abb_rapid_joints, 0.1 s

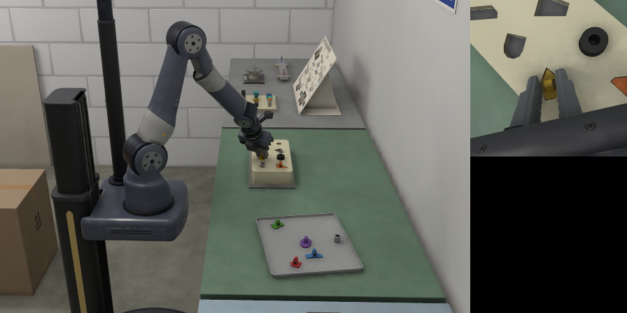R joints -31 29 109 50 20 106, 419 288 74, 25 47 -85, 87 -49 -1, 19. Torso joints 526. Base. Camera 399 -1549 930, -4 90 -43, 100 4 0
MoveAbsJ [-31.2,29.2,108.9,50.2,20.4,106.4], vmax, fine, tool0;
g_MoveTo 18.7;
Set_torso [526.1];
Set_base [0.0,0.0,0.0];

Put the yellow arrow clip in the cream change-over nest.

MoveAbsJ [-31.2,29.2,108.9,50.1,20.2,106.5], vmax, fine, tool0;
g_MoveTo 23.7;
